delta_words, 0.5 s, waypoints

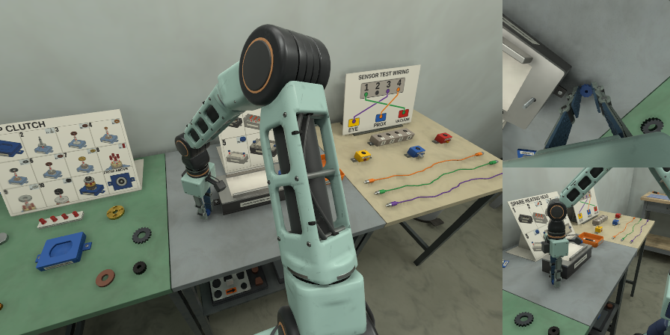R -154 626 476, -1 100 -1, -33 -1 -94, 26. Base. Camera 650, 0 67 74, 100 0 0

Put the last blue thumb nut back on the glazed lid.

R right 1 up 52 away 2 ccw 41 close 9 B500500500
